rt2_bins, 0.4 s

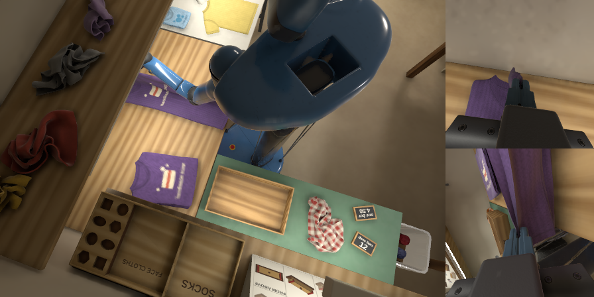R 216 110 108, -50 74 -46, 29 -36 -89, 5. L 653 517 160, 53 47 -70, 62 -78 -6, 4. Base. Camera -325 513 1398, 22 -15 -96, -56 -83 0

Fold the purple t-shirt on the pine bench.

0 138 119 114 119 122 128 249 141 114 108 131 130 128 246 128 128 128
